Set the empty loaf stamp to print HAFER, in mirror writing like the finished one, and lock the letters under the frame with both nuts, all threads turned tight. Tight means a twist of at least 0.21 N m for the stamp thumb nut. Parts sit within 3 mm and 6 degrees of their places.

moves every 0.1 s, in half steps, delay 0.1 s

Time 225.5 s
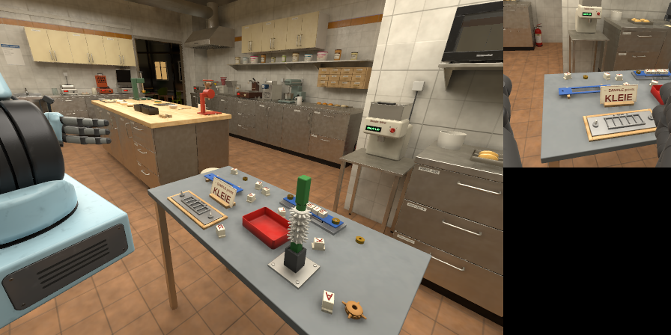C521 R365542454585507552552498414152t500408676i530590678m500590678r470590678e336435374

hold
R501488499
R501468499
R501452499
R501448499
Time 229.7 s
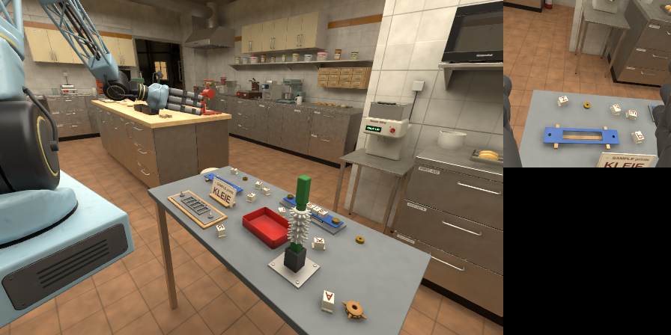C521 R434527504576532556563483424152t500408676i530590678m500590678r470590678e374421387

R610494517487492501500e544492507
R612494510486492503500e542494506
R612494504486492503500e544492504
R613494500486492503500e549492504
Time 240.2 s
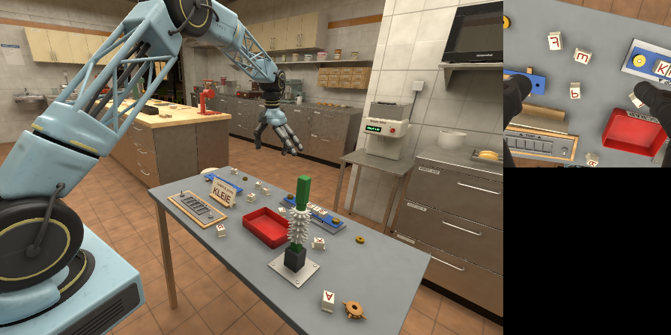C521 R521570491505600507580500440106t500430676i530625657m500560678r470625657e458463393

R472570540496490504500t500509500m500488500
R475572537496490504500t500509500m500488500
R476572533496492504500t500509500m500488500
R477574531496492501500t500509500m500488500
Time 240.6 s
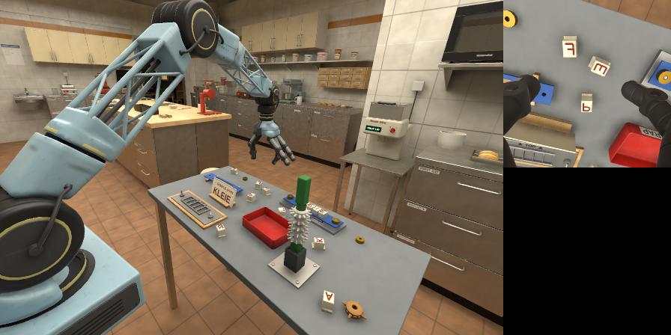C521 R516584499502600503584500446083t500439676i530625657m500546678r470625657e460473402

R483574523496494501500t500509500m500489500
R487566518499494501500t500509500m500495500e513538524
R492556511t500511500m500496500e514530517
R494544506t500512500e510520513
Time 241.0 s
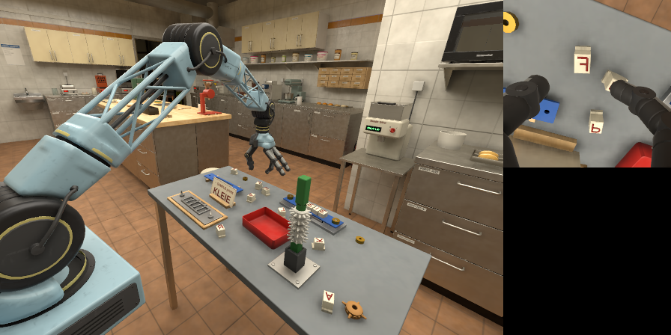C521 R512599504500600500587500450063t500449676i530625657m500535678r470625657e462482410

R494532503500500500500t500512500m500498500
R497520503t500507500
R500510500t500505499i500498502m500489498r500497502
Rt500501500i500500501m500499500r500500501
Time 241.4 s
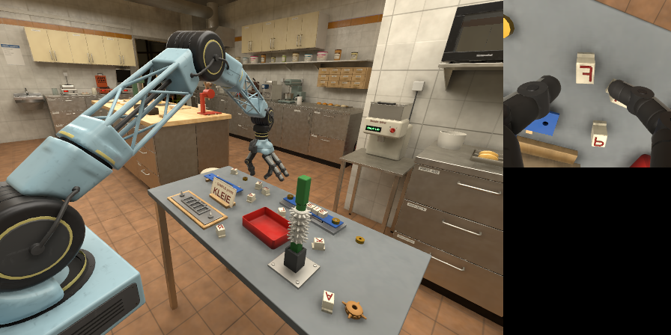C521 R511605504500600500587500450049t500460676i530625657m500533678r470625657e463485412

Rt500504500
Rt500506499i500499501m500496499r500500501
R500502500t500501500i500500499m500499500r500501500
R499520499t500503500i500501499m500496500
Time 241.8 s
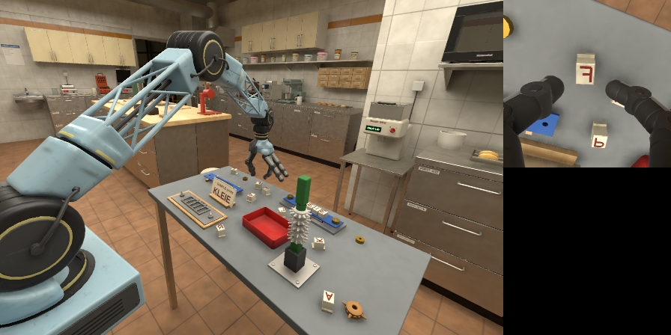C521 R511605504500600500587500450041t500464675i530623658m500528677r470624657e463485412

R497538497t500504501m500497501
R496548499
R499544501t500505500m500496500
R500534500t500505500m500495500
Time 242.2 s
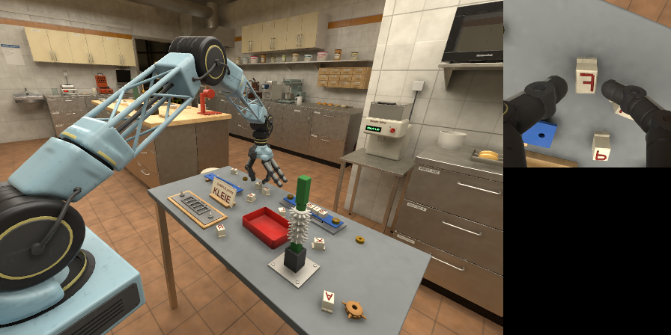C521 R511613504500600500587500450034t500468676i530623659m500525678r470623659e464488414

R501524499t500505500m500495500
Rt500505500m500496500
R500502500t500505500m500495500
Rt500505500m500495500
